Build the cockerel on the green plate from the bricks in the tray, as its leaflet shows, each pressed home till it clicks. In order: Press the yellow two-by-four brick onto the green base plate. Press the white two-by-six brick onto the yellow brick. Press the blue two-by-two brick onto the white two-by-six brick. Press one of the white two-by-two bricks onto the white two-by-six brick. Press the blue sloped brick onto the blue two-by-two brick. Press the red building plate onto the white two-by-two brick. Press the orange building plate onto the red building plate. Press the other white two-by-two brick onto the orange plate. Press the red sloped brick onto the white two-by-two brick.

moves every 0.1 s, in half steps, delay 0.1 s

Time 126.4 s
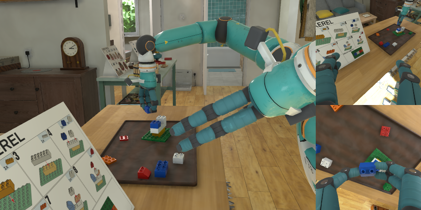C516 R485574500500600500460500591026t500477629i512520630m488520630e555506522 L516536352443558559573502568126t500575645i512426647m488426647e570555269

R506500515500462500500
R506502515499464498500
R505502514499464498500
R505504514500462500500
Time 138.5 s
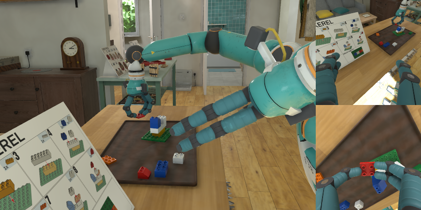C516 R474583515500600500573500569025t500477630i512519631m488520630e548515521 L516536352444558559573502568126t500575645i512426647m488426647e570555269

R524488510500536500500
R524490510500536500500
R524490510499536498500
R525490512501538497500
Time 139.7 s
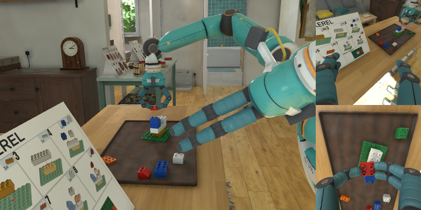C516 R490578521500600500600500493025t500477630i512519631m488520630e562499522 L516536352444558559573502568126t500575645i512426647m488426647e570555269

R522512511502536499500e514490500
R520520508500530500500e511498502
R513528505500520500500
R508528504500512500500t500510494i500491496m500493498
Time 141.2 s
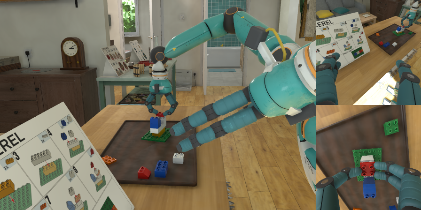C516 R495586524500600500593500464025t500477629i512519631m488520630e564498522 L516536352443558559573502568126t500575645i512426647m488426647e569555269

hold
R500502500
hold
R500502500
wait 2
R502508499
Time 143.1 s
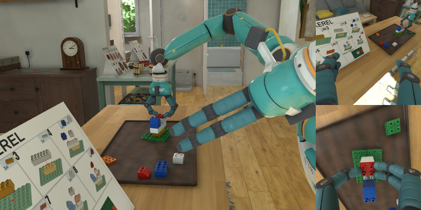C516 R495587524500600500594500465025t500477629i512519630m488519630e563499522 L516536352443558559573502568126t500575645i512426647m488426647e569555269

R498498501
hold
hold
R500502500t500508496i500494497m500494497
Rt500503499i500498499m500498499
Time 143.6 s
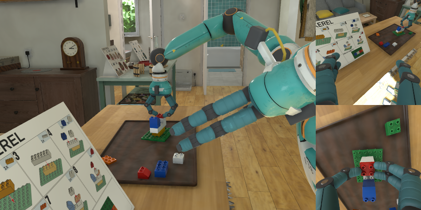C516 R495587524500600500594500465025t500477630i512519630m488519630e563498522 L516536352443558559573502568126t500575645i512426647m488426647e569555269

Rt500499500i500501500m500501500
Rt500498500i500502500m500502500
R500498500t500496500i500504500m500504500
R500494500t500494500i500507500m500507500
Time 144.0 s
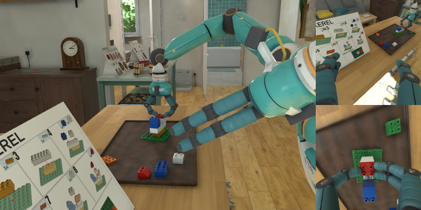C516 R495587524500600500594500465026t500476630i512519630m488520630e563499522 L516536352443558559573502568126t500575645i512426647m488426647e569555269

R499480498500498500500t500494500i500508500m500508500
R495468493500496500500
R486468476500486500500t500499500
R470476457500476500500
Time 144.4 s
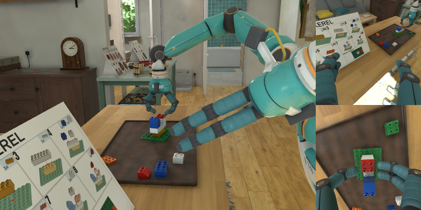C516 R494583524500600500594500466041t500470630i512527631m488527630e564497522 L516536352443558559573502568126t500575645i512426647m488426647e569555269

R461486444500468500500i500501500
R458494439500466500500
R457498437500464500500
R455502439500464500500
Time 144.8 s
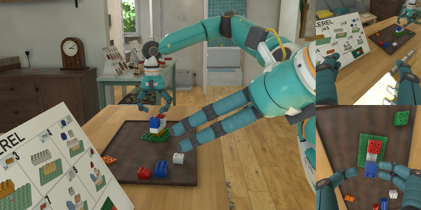C516 R487580513500600500599500487042t500470630i512529631m488529630e559503523 L516536352443558559573502568126t500575645i512426647m488426647e569555269

R457504437500464500500
R456506436500464500500
R456506436500464500500
R457508437500464500500
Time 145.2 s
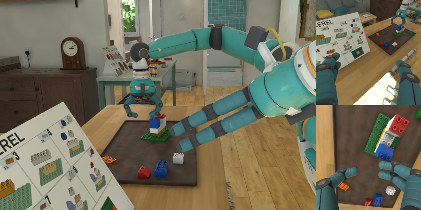C516 R478580499500600500599500514042t500470630i512529631m488529630e549513521 L516536352443558559573502568126t500575645i512426647m488426647e569555269

R457510437500464500500
R457512437500464500500
R457512437500464500500e448530463
R457514437500464500500
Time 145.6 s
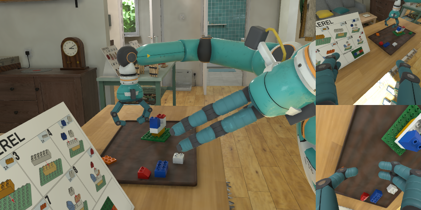C516 R468582486500600500592500540042t500470630i512529631m488529630e537524516 L516536352443558559573502568126t500575645i512426647m488426647e569555269

R456516436500464500500
R457522435500464500500
R457524437501464502500
R459528441499466503500
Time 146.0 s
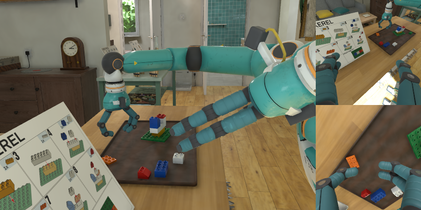C516 R459586472501600500577499563042t500470630i512529631m488529630e525530505 L516536352444558559573502568126t500575645i512426647m488426647e570554269

R469532451498474501500
R477532467500482500500
R489524484501490502500
R497514495
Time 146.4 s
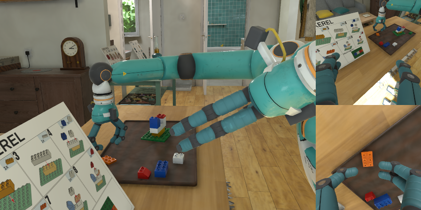C516 R452593461501600500562500578042t500470630i512529631m488529630e518536495 L516536352443558559573502568126t500575645i512426647m488426647e570554269

hold
hold
hold
R500518500
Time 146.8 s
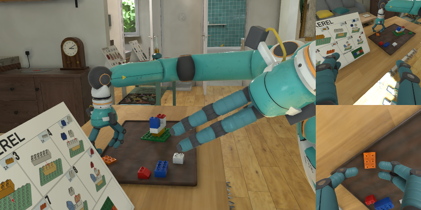C516 R452594461500600500562500579042t500470630i512529631m488529630e518536495 L516536352443558559573502568126t500575645i512426647m488426647e570554269

R500530500
R503522501499496498500
R503504501499492498500
R503504501500486500500
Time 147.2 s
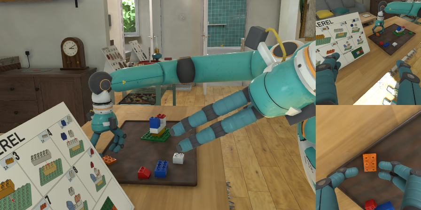C516 R452598461500600500561500579042t500470630i512529631m488529630e518538495 L516536352444558559573502568126t500575645i512426647m488426647e570554269

R506512501500480500500
R506526501500482500500
R503534501500490500500
R501528502
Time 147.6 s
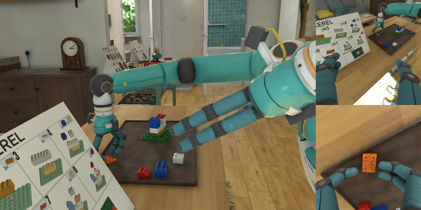C516 R453601461500600500551500586042t500470630i512529631m488529630e518539496 L516536352443558559573502568126t500575645i512426647m488426647e570554269

R500514500
R500506500
hold
hold
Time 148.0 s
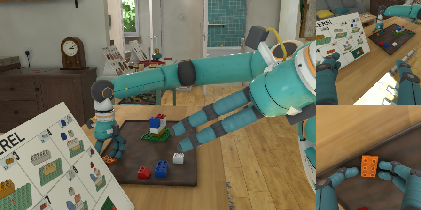C516 R453605461500600500550500587042t500470629i512529630m488529630e519540496 L516536352443558559573502568126t500575645i512426647m488426647e570554269

Rt500505500i500495500m500495500
hold
hold
Rt500503500i500495500m500496500
Rm500496501
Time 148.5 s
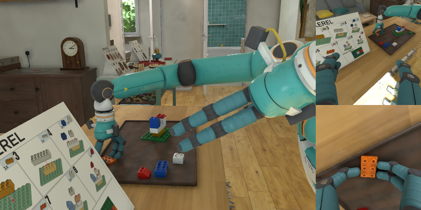C516 R453605461500600500550500587033t500474629i512525630m488524630e519540496 L516536352444558559573502568126t500575645i512426647m488426647e570555269

Ri500496501m500496501
Rt500498501i500501501m500496501
Rm500495500
Rt500500501i500499500m500499500
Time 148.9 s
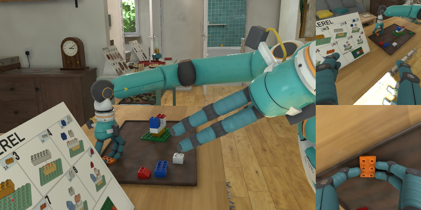C516 R453605461500600500550500587029t500475629i512522630m488520631e519540496 L516536352443558559573502568126t500575645i512426647m488426647e570554269

Rt500504499i500496499m500498499
Rt500508497i500493498m500496498
Rt500510496i500492497m500493497
R501494502
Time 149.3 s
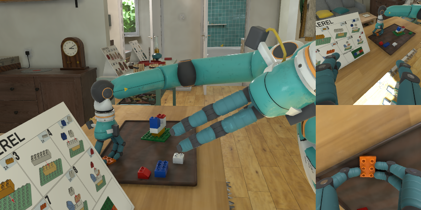C516 R453605461500600500550500587027t500476629i512521630m488519630e519540496 L516536352443558559573502568126t500575645i512426647m488426647e570554269

R505474507500504500500t500510496i500492497m500492497
R514456520500512500500
R527450540500526500500t500511496m500491497
R537454554500534500500
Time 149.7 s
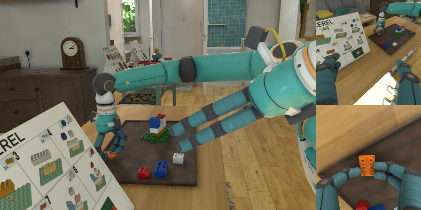C516 R455598464500600500555500583025t500477630i512519630m488519630e520538498 L516536352444558559573502568126t500575645i512426647m488426647e570554269

R540458562500538500500
R541464564500538500500
R541468564500538500500
R542470561499538498500
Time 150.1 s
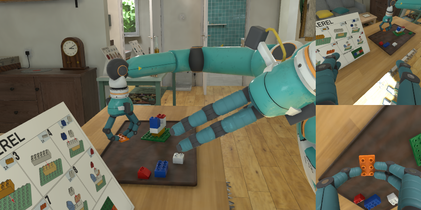C516 R463590477499600500576500565025t500477630i512519630m488519631e529530509 L516536352444558559573502568126t500575645i512426647m488426647e570554269

R542472561499540498500
R540474562500540500500
R540476562500538500500
R543478563501538497500
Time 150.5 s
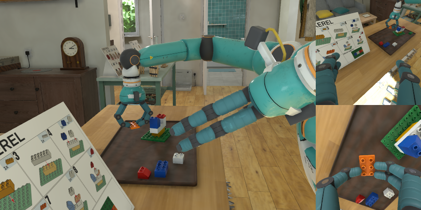C516 R472584491499600500592501540025t500477630i512519630m488519631e540521518 L516536352444558559573502568126t500575645i512426647m488426647e570555269

R543480563501538497500
R542482561500538500500t500510494i500493498m500491496
R542484561500538500500
R543486563499538498500
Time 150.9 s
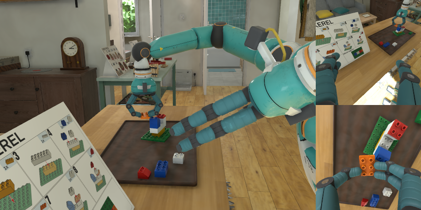C516 R481579504500600500599500512025t500477630i512519630m488519631e552510522 L516536352444558559573502568126t500575645i512426647m488426647e570555269

R541490564499538498500
R540496562500538500500
R541504559502538499500
R535514551502532499500
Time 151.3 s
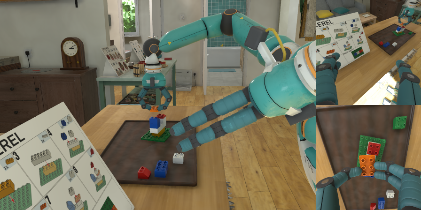C516 R490578517500600500599500484025t500477630i512519631m488519631e561499522 L516536352444558559573502568126t500575645i512426647m488426647e570555269

R523526537500522500500
R515528521500512500500
R506520508
R500510500
